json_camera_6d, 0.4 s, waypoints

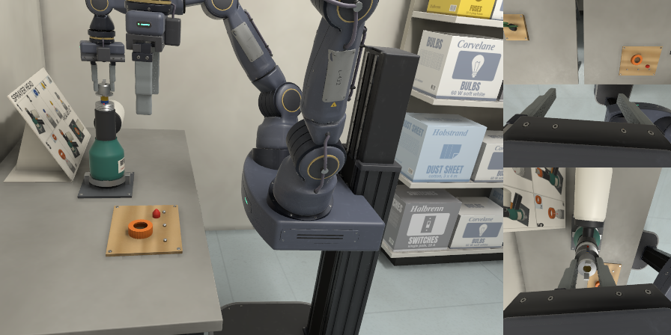R -413 -226 1168, -10 91 39, 92 -7 38, 32. L -156 -109 630, -10 92 39, -12 -40 91, 110. Base. Camera 595, 10 -92 -39
{"right": {"position": [-0.413, -0.226, 1.168], "rotation": [-0.378, -0.398, 0.836, 0.921, -0.068, 0.384], "gripper": 0.032}, "left": {"position": [-0.156, -0.109, 0.630], "rotation": [-0.988, -0.039, -0.150, -0.122, -0.400, 0.908], "gripper": 0.110}, "base": [0.000, 0.000, 0.000]}

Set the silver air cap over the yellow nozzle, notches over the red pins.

{"right": {"position": [-0.415, -0.205, 1.177], "rotation": [-0.378, -0.398, 0.836, 0.921, -0.067, 0.384], "gripper": 0.026}, "left": {"position": [-0.156, -0.109, 0.630], "rotation": [-0.988, -0.040, -0.151, -0.122, -0.399, 0.909], "gripper": 0.110}, "base": [0.000, 0.000, 0.000]}
